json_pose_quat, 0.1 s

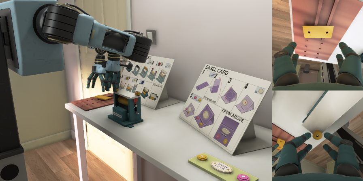R 409 75 148, -8 8 -99, -72 -69 0, 32, tips 19 -24 131, 19 24 131, -19 24 131, -19 -23 131. L 467 326 85, -18 -4 -98, 24 -97 0, 109, tips 19 62 131, 19 -63 131, -19 -63 131, -19 63 131. Base. Camera -228 -994 479, 57 78 -27, 80 -60 -3
{"right": {"position": [0.409, 0.075, 0.148], "rotation": [0.023, -0.919, 0.390, 0.055], "gripper": 0.032, "thumb": [0.019, -0.024, 0.131], "index": [0.019, 0.024, 0.131], "middle": [-0.019, 0.024, 0.131], "ring": [-0.019, -0.023, 0.131]}, "left": {"position": [0.467, 0.326, 0.085], "rotation": [0.009, 0.988, 0.119, -0.094], "gripper": 0.109, "thumb": [0.019, 0.062, 0.131], "index": [0.019, -0.063, 0.131], "middle": [-0.019, -0.063, 0.131], "ring": [-0.019, 0.063, 0.131]}, "base": [0.000, 0.000, 0.000]}

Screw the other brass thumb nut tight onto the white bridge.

{"right": {"position": [0.404, 0.065, 0.148], "rotation": [0.007, -0.993, 0.096, 0.063], "thumb": [0.019, -0.024, 0.132], "middle": [-0.019, 0.023, 0.131]}, "left": {"position": [0.467, 0.326, 0.086], "middle": [-0.019, -0.062, 0.131], "ring": [-0.019, 0.062, 0.131]}}
